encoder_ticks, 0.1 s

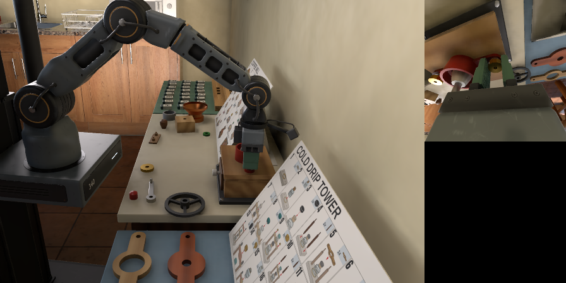R joints -1 42 82 0 57 1, 596 12 114, 0 0 -100, 1 -100 0, 24. Torso joints 442. Base. Camera 574 -840 547, -9 91 -41, 99 11 3
2033,2522,2977,2047,2692,2056,24,442,0,0,2048

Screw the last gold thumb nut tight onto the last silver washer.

2033,2522,2977,2047,2692,2063,39,442,0,0,2048
